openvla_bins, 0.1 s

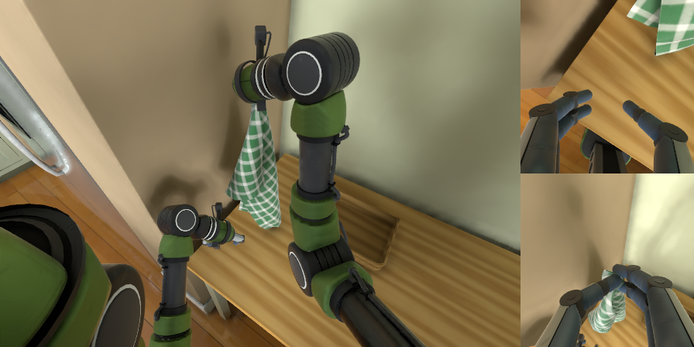R -8 -179 517, -6 -23 97, 100 -8 4, 0, tips 0 10 138, 12 16 146, -12 14 146. L -108 213 757, 6 46 88, 100 1 -7, 43, tips 0 31 145, 12 -29 147, -12 -29 146. Base. Head 21 47. Camera 1566, 0 -68 -73

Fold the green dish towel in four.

128 128 128 128 128 128 0 128 128 128 128 128 128 128 128 128 128 128 128 128 128 128 86 128 128 128 128 128 128 128 128 128 128 128 128 128 128
